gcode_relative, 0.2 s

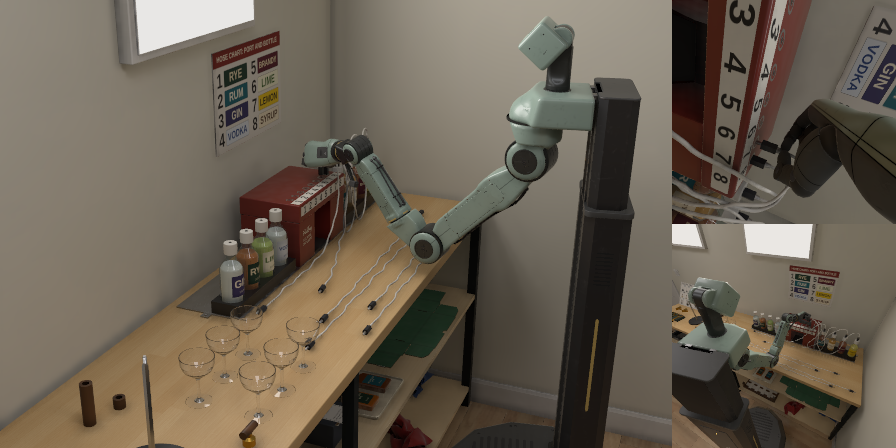R 716 -344 250, 12 -92 -38, 99 13 1, 0, tips 22 45 129, 25 65 131, 8 54 78, -14 51 69. Base. Camera 155 2368 1125, 17 -91 -37, -98 -19 0

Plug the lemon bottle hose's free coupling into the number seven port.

G91 G1 X-0.1 Y0.3 Z-3.3 A0.0 B0.0 C0.0 S0.5
M100 (thumb) -0.2 2.1 -1.0
M100 (index) 0.5 -2.1 -0.2
M100 (middle) 0.0 0.0 -1.7
